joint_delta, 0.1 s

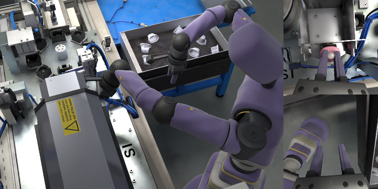R joints 114 37 -106 108 -80 76 -152, 370 -81 171, 8 7 -99, 64 -77 -1, 30. L joints 107 13 -112 47 79 -71 73, 571 154 193, 46 31 -83, 56 -83 1, 12. Torso joints 330. Camera 109 730 1181, 26 -54 -80, -90 -44 1

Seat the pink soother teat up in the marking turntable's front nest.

R500500500499500500500500 L501503499507499500503496
